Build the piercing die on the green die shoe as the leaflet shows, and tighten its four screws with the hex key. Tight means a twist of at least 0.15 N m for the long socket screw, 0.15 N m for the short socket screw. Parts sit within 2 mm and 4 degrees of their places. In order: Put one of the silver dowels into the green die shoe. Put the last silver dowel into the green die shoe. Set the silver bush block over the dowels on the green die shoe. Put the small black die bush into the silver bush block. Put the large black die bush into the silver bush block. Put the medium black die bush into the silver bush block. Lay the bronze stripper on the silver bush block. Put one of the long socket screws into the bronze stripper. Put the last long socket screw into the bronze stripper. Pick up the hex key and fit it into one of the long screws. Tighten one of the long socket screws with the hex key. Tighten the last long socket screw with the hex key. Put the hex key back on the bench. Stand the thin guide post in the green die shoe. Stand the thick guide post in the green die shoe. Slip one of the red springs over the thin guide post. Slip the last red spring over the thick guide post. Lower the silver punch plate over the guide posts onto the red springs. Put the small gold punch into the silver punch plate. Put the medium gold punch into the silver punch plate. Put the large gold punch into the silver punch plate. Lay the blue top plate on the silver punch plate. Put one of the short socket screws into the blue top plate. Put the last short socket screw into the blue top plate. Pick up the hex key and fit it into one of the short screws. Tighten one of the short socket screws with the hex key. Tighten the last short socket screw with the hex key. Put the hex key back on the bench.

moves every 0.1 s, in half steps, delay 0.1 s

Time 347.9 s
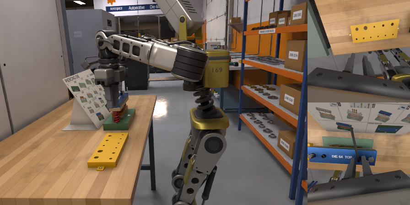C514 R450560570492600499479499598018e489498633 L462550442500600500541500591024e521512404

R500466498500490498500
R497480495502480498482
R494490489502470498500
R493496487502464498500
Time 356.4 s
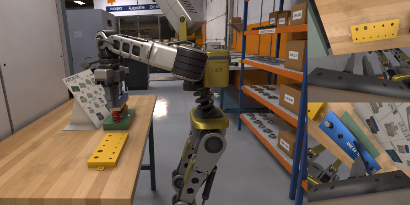C514 R451562560500600500416500554000e482502625 L462550442500600500541500591024e521512404

hold
hold
hold
hold
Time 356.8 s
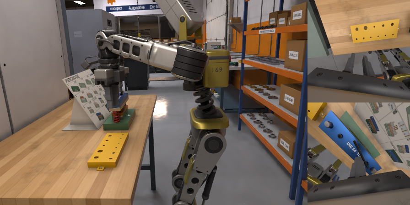C514 R451562560500600500416500554000e482502625 L462550442500600500541500591024e521512404

R496500501
R477500507
R458502515
R455502528
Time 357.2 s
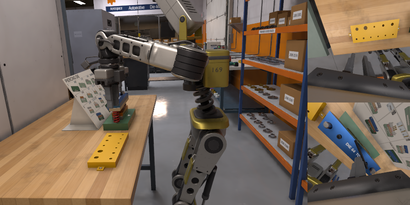C514 R448562561500600500416500554000e482502625 L462550442500600500541500591024e521512404

R464500541e509500514
R481500551e519498529
R494498555e524498536
R512500553
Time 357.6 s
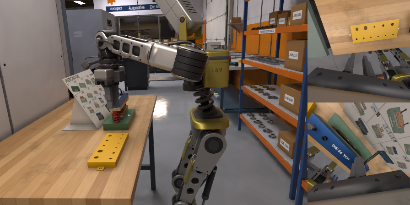C514 R442562571500600500416500554000e485503630 L462550442500600500541500591024e521512404

R527500547
R541500536
R550500522
R557500508
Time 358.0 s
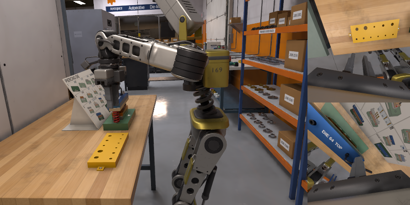C514 R448562580500600500416500554000e492503638 L462550442500600500541500591024e521512404

R558500495
R556502477
R551502460
R535502443e475486471
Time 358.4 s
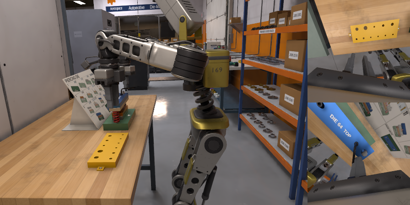C514 R460562577500600500416500554000e494503640 L462550442500600500541500591024e521512404

R518500435e464486457
R497500431e458490448
R479502435e459494444
R463502445
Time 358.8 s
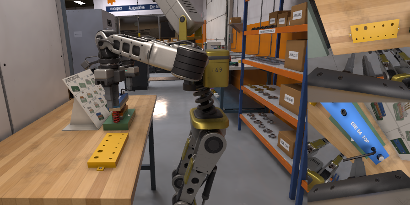C514 R463562563500600500416500554000e485500629 L462550442500600500541500591024e521512404

R454500457
R445500471
R441500484
R442500498
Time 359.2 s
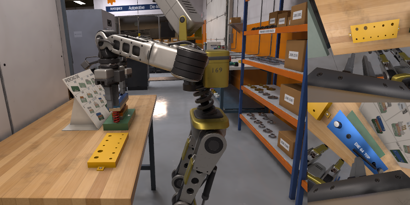C514 R452563555501600500416500554000e480502620 L462550442500600500541500591024e521512404

R448502507
R455502518
R460500525
R469500527e504498507
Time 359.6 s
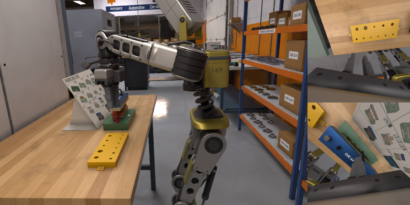C514 R441563557501600500416501554000e479503619 L462550442500600500541500591024e521512404

R477500526
R482498522
R487500517
R492500510
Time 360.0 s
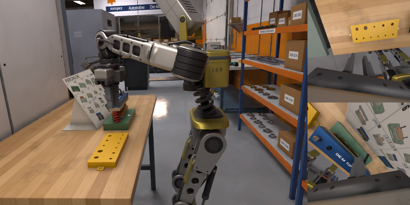C514 R437563562501600500416501554000e480503620 L462550442500600500541500591024e521512404

hold
hold
R505500493
R511494483
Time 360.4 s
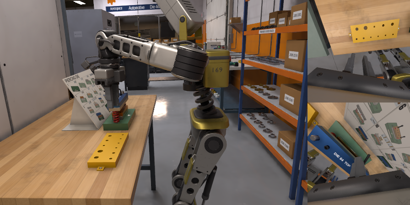C514 R437563563501600500416501554000e480503620 L462550442500600500541500591024e521512404

R511478483498498502500
R507462492496496501500
R507462503488490501500
R506474511478484503518
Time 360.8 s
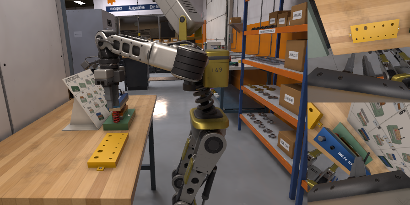C514 R439557560500600498415501552000e481501622 L462550442500600500541500591024e521512404

R507488515472480504500
R510496516470476503500
R510500516468476503500
R508502517468476503500e533526548
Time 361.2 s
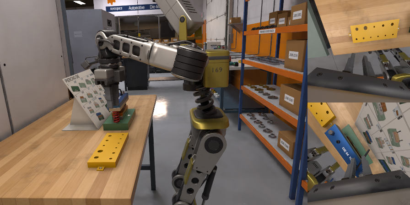C514 R440555563499597477407508537018e487507634 L462550442500600500541500591024e521512404

R508502517470478505500
R510500516470478505500
R512500516470476503500
R510500516470476503500
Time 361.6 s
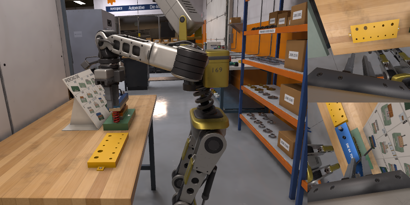C514 R443555567502589455402511518018e494513642 L462550442500600500541500591024e521512404

R510500516470476505500
R510500518470476505500
R512500518470478503500
R512500518470478503500
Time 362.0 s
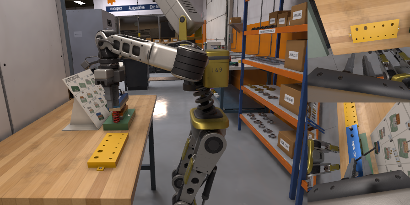C514 R445555571510577437401510497018e499520646 L462550442500600500541500591024e521512404

R513498520468476505500
R513500520470476505500
R510506518472478502500
R510512516474480502500
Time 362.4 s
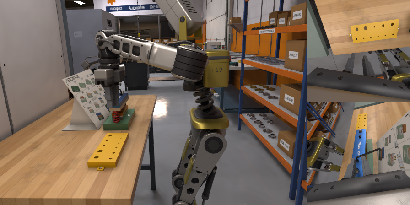C514 R447555575520562424402505479018e502526648 L462550442500600500541500591024e521512404

R508522510480486502500e500516498
R506528507488492503500
R503520503496496501500
R500508502
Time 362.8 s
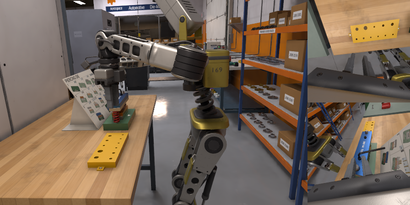C514 R449559577526552419405500469018e502529648 L462550442500600500541500591024e521512404

hold
hold
R501504494500494500500
R503508487500486500500
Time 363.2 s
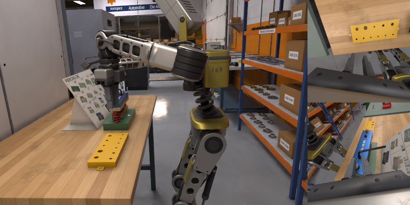C514 R449560577528552419405500467018e501529647 L462550442500600500541500591024e521512404

R504512481500486500500
R505514478500490500500
R508514480500494500500
R508514482
